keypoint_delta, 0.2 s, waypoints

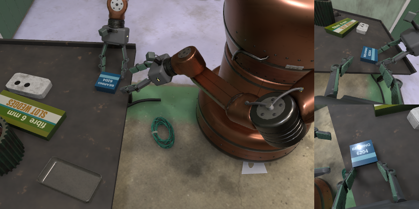R -181 838 821, -13 86 -50, -97 0 24, 75. L -104 785 728, -79 57 22, 27 0 96, 95. Camera 861, 0 79 61, 100 0 0

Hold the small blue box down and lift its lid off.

R500501500496499501505499499 L500500500
